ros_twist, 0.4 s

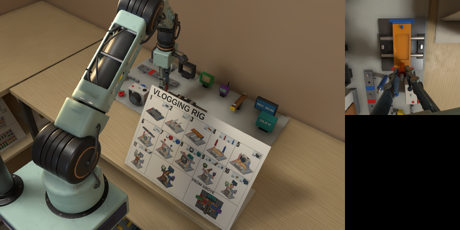R 607 183 113, 0 1 -100, -97 -26 -1, 18. Base. Camera -199 -425 912, 60 41 -69, 61 -79 5

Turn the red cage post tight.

twist: {linear: {x: 0.008, y: -0.003, z: 0.000}, angular: {x: 0.01, y: 0.00, z: -2.20}}
gripper: {position: 0.000}
cmd_vel: {linear: {x: 0.000, y: 0.000}, angular: {z: 0.000}}
